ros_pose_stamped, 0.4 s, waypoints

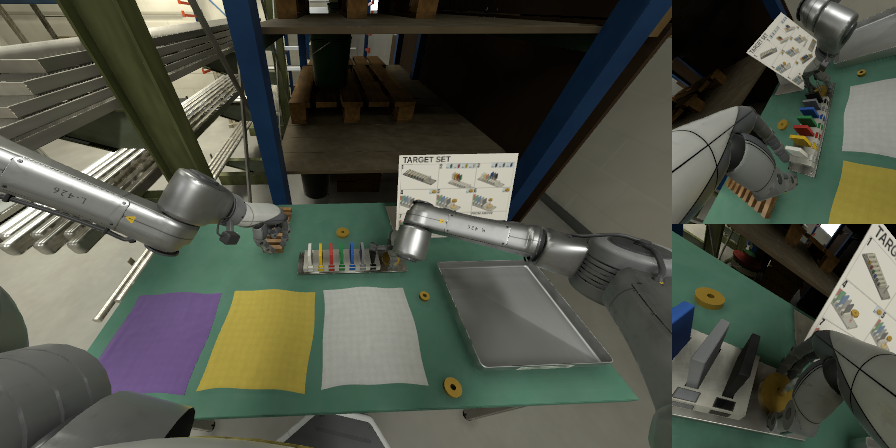R 628 -87 25, 3 1 -100, 100 -5 3, 50, tips 13 16 134, 26 81 136, 7 82 136, -11 46 61. L 471 227 201, 0 -1 -100, -83 56 0, 7, tips 16 -34 134, 17 -68 135, 7 -47 80, -11 -43 71. Base. Head 10 44. Camera 136 16 634, 71 13 -70, 18 -98 0
right_pose: {position: {x: 0.6276, y: -0.0872, z: 0.0247}, orientation: {x: 0.724, y: 0.689, z: 0.015, w: 0.007}}
right_gripper: {position: 0.0498}
right_thumb: {thumb_x: 0.0128, thumb_y: 0.0156, thumb_z: 0.1340}
right_index: {index_x: 0.0263, index_y: 0.0813, index_z: 0.1359}
right_middle: {middle_x: 0.0067, middle_y: 0.0818, middle_z: 0.1355}
right_ring: {ring_x: -0.0105, ring_y: 0.0464, ring_z: 0.0605}
left_pose: {position: {x: 0.4710, y: 0.2266, z: 0.2012}, orientation: {x: 0.467, y: -0.884, z: 0.002, w: 0.004}}
left_gripper: {position: 0.0069}
left_thumb: {thumb_x: 0.0159, thumb_y: -0.0342, thumb_z: 0.1343}
left_index: {index_x: 0.0170, index_y: -0.0677, index_z: 0.1354}
left_middle: {middle_x: 0.0071, middle_y: -0.0470, middle_z: 0.0800}
left_ring: {ring_x: -0.0108, ring_y: -0.0435, ring_z: 0.0713}
base: {forward: 0.0000, left: 0.0000, turn_left: 0.000}
head: {pan: 0.176, tilt: 0.768}

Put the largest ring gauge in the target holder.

right_pose: {position: {x: 0.6278, y: -0.0875, z: 0.0247}, orientation: {x: 0.724, y: 0.689, z: 0.016, w: 0.009}}
right_gripper: {position: 0.0545}
right_thumb: {thumb_x: 0.0126, thumb_y: 0.0131, thumb_z: 0.1341}
right_index: {index_x: 0.0264, index_y: 0.0838, index_z: 0.1362}
right_middle: {middle_x: 0.0068, middle_y: 0.0842, middle_z: 0.1357}
right_ring: {ring_x: -0.0105, ring_y: 0.0458, ring_z: 0.0606}
left_pose: {position: {x: 0.4710, y: 0.2264, z: 0.2012}, orientation: {x: 0.467, y: -0.884, z: 0.001, w: 0.003}}
left_gripper: {position: 0.0065}
left_thumb: {thumb_x: 0.0160, thumb_y: -0.0338, thumb_z: 0.1339}
left_index: {index_x: 0.0169, index_y: -0.0676, index_z: 0.1354}
left_middle: {middle_x: 0.0071, middle_y: -0.0462, middle_z: 0.0794}
left_ring: {ring_x: -0.0108, ring_y: -0.0435, ring_z: 0.0714}
head: {pan: 0.176, tilt: 0.771}
